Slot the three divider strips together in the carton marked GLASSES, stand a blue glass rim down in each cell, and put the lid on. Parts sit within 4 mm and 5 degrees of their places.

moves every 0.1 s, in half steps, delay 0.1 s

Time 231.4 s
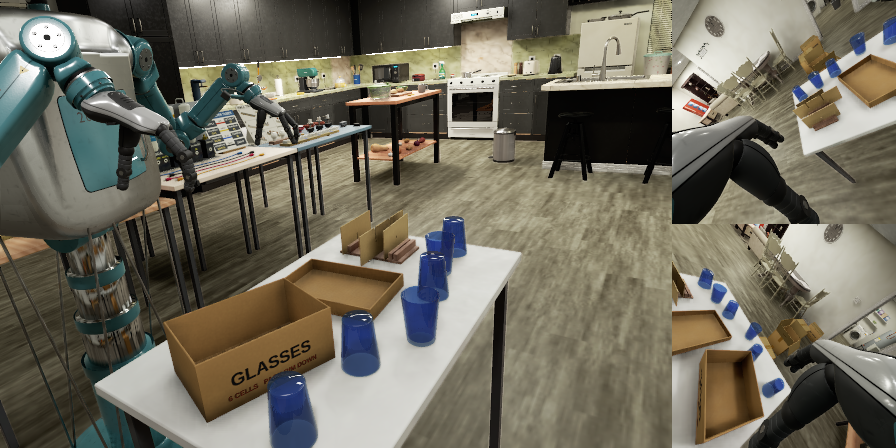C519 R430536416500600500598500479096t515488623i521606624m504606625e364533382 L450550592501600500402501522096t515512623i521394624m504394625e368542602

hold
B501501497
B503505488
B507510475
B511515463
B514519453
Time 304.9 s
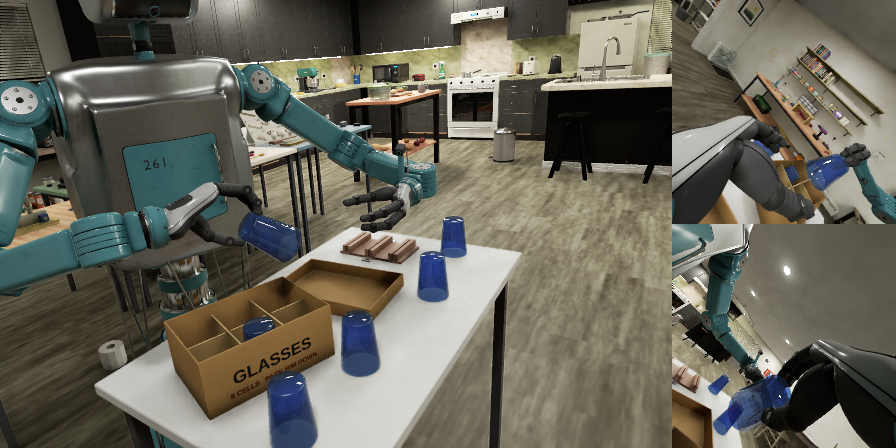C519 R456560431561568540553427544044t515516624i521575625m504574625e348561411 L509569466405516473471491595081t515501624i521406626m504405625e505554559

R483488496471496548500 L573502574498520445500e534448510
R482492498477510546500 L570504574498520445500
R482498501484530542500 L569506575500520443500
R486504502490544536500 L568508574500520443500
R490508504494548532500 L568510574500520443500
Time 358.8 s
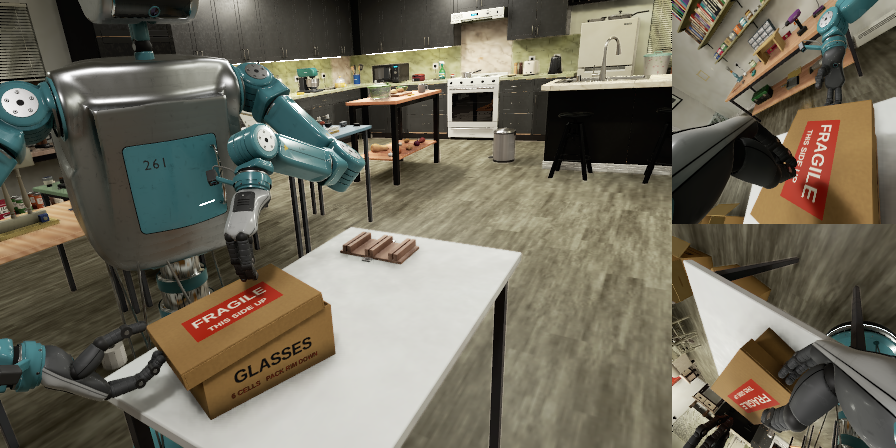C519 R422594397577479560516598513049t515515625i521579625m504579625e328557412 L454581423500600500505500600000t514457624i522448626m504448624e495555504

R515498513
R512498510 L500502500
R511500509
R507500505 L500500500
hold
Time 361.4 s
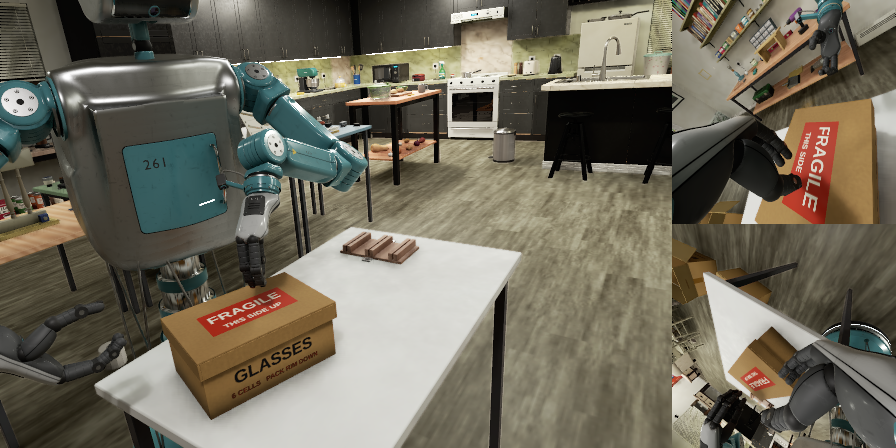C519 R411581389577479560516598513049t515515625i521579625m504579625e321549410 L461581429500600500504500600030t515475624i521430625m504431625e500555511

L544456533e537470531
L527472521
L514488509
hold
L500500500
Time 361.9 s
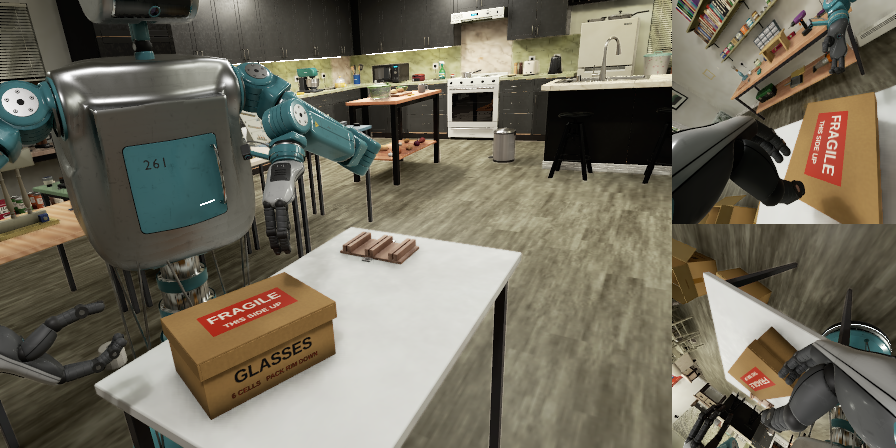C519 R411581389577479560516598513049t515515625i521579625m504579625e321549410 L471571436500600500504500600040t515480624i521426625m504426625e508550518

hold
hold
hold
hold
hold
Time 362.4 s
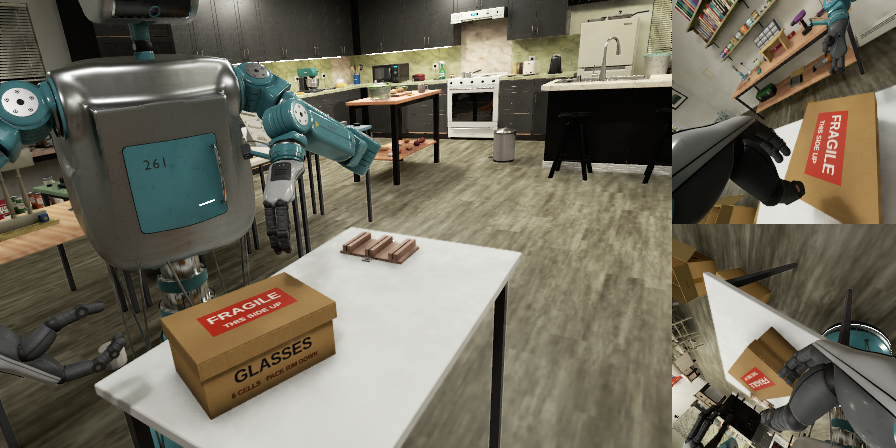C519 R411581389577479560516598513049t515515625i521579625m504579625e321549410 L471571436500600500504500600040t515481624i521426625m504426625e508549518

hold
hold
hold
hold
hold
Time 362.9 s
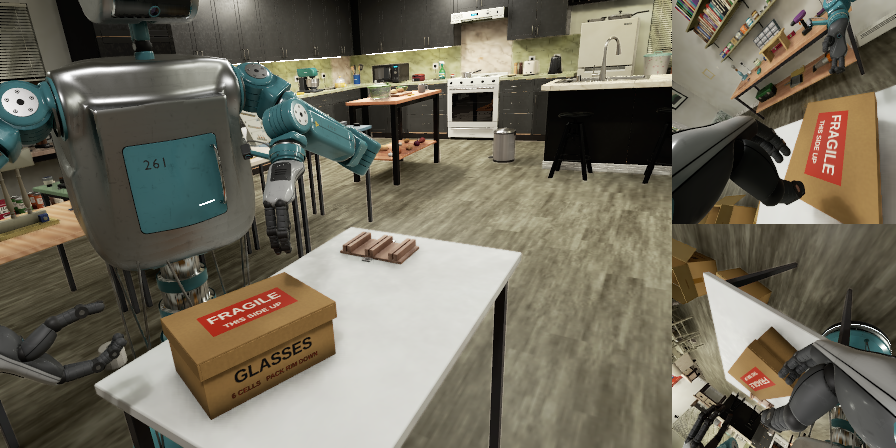C519 R411581389577479560516598513049t515515625i521579625m504579625e321549410 L471571436500600500504500600040t515481624i521426625m504426625e508549518

done
